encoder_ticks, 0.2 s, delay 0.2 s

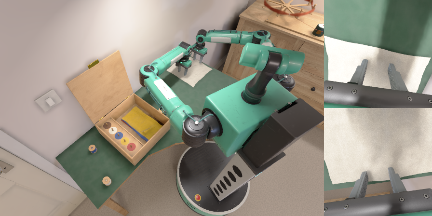R joints 88 37 -98 79 91 -82 -68, 688 -243 38, -1 0 -100, 94 34 -1, 45. L joints 89 6 -97 74 -90 83 -2, 630 -64 46, 0 1 -100, 94 34 0, 45. Torso joints 537. Base. Camera -190 538 1019, 51 -26 -82, -48 -88 -2
3054,2468,938,2949,3079,1120,1277,45,3057,2111,940,2887,1029,2987,2030,45,537,0,0,2048

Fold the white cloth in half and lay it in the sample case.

3034,2465,935,2941,3067,1138,1275,45,3038,2108,928,2879,1015,2969,2028,45,537,0,0,2048
